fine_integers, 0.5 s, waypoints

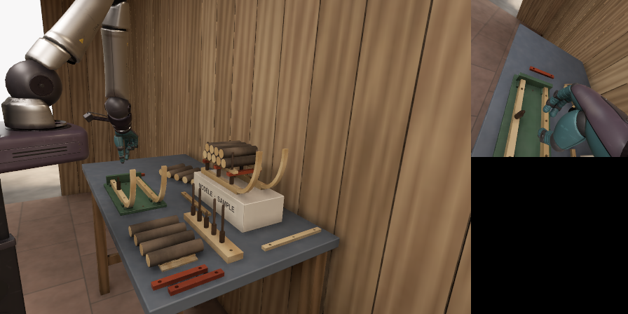R 370 154 173, 2 1 -100, 63 77 2, 27, tips 15 25 124, 23 68 125, 6 68 125, -10 40 64, -22 40 58. Base. Camera -191 -846 465, 76 61 -24, 63 -77 4
36997,15424,17269,10522,29416,278,2736,1516,2525,12430,2349,6763,12520,589,6759,12493,-1011,4031,6379,-2181,4003,5755,0,0,0

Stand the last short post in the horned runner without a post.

38761,-4139,22525,14763,27867,-385,2740,1532,2530,12432,2351,6756,12522,590,6751,12496,-1011,4031,6536,-2092,3891,5987,-1,0,0
